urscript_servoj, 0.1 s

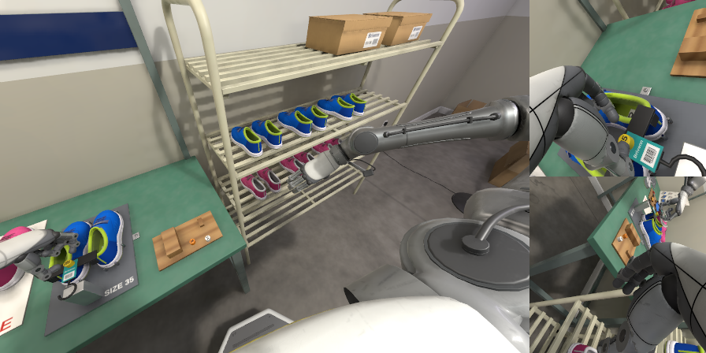R joints 64 102 -82 137 116 -26 -79, 464 -316 157, 44 8 -90, -16 99 1, 70, tips 12 8 134, 25 94 136, 6 94 136, -11 94 131. L joints 37 102 -68 132 55 -24 34, 492 404 122, 0 0 -100, -87 49 0, 16, tips 16 -28 123, 18 -73 124, 7 -47 80, -11 -44 71. Torso joints 723. Base. Camera 128 -30 624, 65 -26 -72, -38 -93 0
servoj([1.1220, 1.7759, -1.4306, 2.3984, 2.0204, -0.4531, -1.3825]) # right
rq_move(83) # right
set_thumb([0.012, 0.008, 0.134]) # right
set_index([0.025, 0.094, 0.136]) # right
set_middle([0.006, 0.094, 0.136]) # right
set_ring([-0.011, 0.094, 0.131]) # right
servoj([0.6535, 1.7734, -1.1840, 2.2975, 0.9611, -0.4179, 0.5928]) # left
rq_move(217) # left
set_thumb([0.016, -0.028, 0.123]) # left
set_index([0.018, -0.073, 0.124]) # left
set_middle([0.007, -0.047, 0.080]) # left
set_ring([-0.011, -0.044, 0.071]) # left
set_torso([0.723])
set_base([0.000, 0.000, 0.0000])

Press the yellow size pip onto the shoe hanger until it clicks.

servoj([1.1215, 1.7753, -1.4310, 2.3980, 2.0193, -0.4526, -1.3822]) # right
servoj([0.6553, 1.7732, -1.1850, 2.2965, 0.9665, -0.4182, 0.5881]) # left
rq_move(219) # left
set_thumb([0.016, -0.029, 0.122]) # left
set_middle([0.006, -0.047, 0.080]) # left
set_ring([-0.011, -0.044, 0.070]) # left
